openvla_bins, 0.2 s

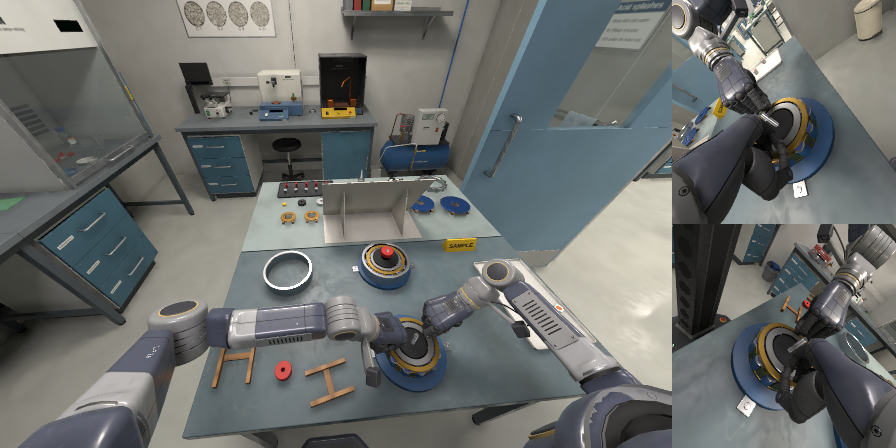R 267 301 612, -5 76 64, -97 12 -22, 0, tips 18 42 106, 20 52 107, 6 43 70, -10 40 62, -21 40 56. L 135 326 586, 5 75 66, -96 20 -17, 0, tips 18 -40 106, 20 -51 108, 7 -43 70, -10 -40 63, -21 -39 56. Base. Camera 683, 0 -76 -66

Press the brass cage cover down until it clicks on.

128 128 128 128 128 128 0 127 123 130 127 133 130 128 128 127 128 128 127 128 127 127 128 128 128 128 128 128 1 128 128 128 128 128 128 128 128 128 128 128 127 128 128 128 128 128 128
